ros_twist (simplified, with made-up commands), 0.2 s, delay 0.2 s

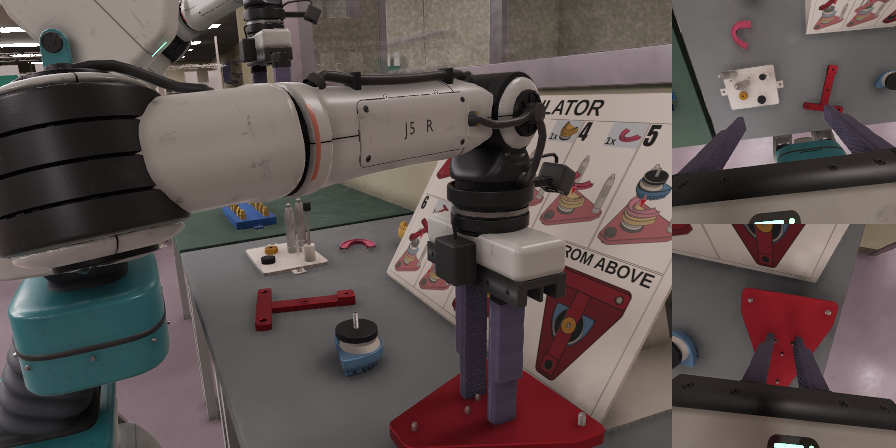R 398 -473 955, 0 0 -100, -2 -100 0, 32. L 367 67 1174, 0 0 -100, 0 -100 0, 128. Base. Camera 127 -811 1238, 35 90 -25, 92 -38 -7

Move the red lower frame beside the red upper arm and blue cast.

right_twist: {linear: {x: 0.002, y: 0.006, z: 0.004}, angular: {x: 0.00, y: 0.00, z: 0.00}}
right_gripper: {position: 0.021}
left_twist: {linear: {x: 0.000, y: 0.000, z: 0.000}, angular: {x: 0.00, y: 0.00, z: 0.00}}
left_gripper: {position: 0.128}
cmd_vel: {linear: {x: 0.000, y: 0.000}, angular: {z: 0.00}}
